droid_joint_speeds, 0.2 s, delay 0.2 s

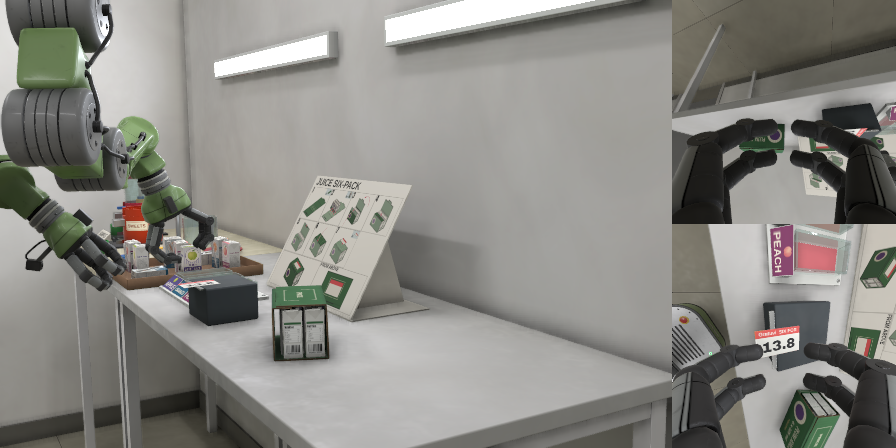R joints -44 -21 83 39 124 110 -153, 468 55 135, 37 -13 -92, 87 -31 39, 39, tips 18 -28 131, 18 28 131, -18 28 131, -18 -28 131. L joints -52 -56 19 135 152 64 88, 274 9 123, 53 -44 -72, 64 77 0, 12, tips 18 14 131, 18 -14 130, -18 -15 130, -18 15 130. Torso joints 814. Base. Camera -457 -1174 387, 74 66 -13, 67 -75 -2

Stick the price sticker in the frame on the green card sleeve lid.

[-0.01, -0.01, 0.00, 0.00, -0.01, 0.00, 0.00, 0.68, 0.000, 0.000, 0.000, 0.000, 0.000, 0.000, 0.000, 0.000, 0.000, 0.000, 0.000, 0.000, -0.01, -0.01, 0.00, 0.01, -0.01, -0.01, 0.01, 0.90, 0.000, 0.000, 0.000, 0.000, 0.000, 0.000, 0.000, 0.000, 0.000, 0.000, 0.000, 0.000, 0.000, 0.000, 0.000, 0.00]
